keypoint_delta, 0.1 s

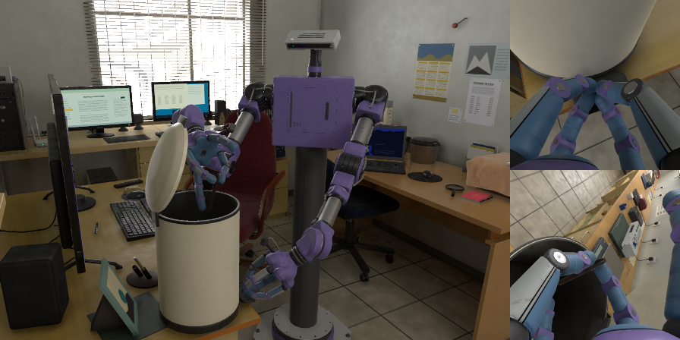R -107 344 1055, 40 48 -79, -82 -20 -54, 5, tips 0 -12 179, 116 0 177, 0 13 179, -116 0 177. L -17 741 1110, -80 60 -6, -48 -57 66, 2, tips 0 13 180, 14 4 179, 3 -9 176, -10 2 176. Camera 774, 0 29 96, 100 -1 0

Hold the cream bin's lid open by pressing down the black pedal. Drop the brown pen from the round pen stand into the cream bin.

R500500500495499497503501503t500504498i500500500m500495497r500500500 L501505501504505498500500504t500495497i495501497m499502500r500493500
